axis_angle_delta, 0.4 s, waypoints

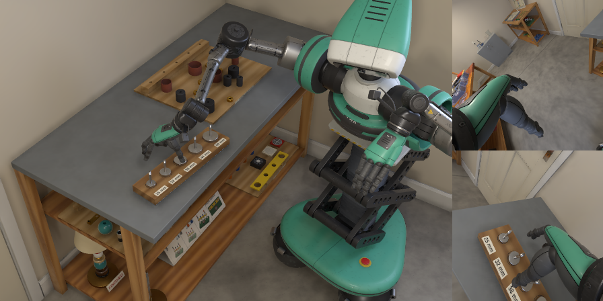R 657 -352 101, 0 -2 -100, 63 -77 1, 96, tips 15 -12 123, 23 104 125, 6 106 125, -10 40 66, -21 40 60. L 441 250 308, 0 0 -100, -100 0 0, 96, tips 15 12 123, 21 -106 124, 4 -106 125, -13 -107 122, -28 -104 102. Base. Camera 1440 750 1337, -52 -54 -67, -73 69 1

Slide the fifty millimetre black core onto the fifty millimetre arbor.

right position: -2.3 -1.2 1.7; rotation: -0.01 0.01 1.00 4.3; gripper: 8.2; thumb: 0.0 1.5 0.2; index: 0.0 -1.0 0.1; middle: 0.0 -1.0 0.0; little: -0.1 0.0 -0.1
left position: 0.0 0.0 0.0
base: 0.0 0.0 0.0
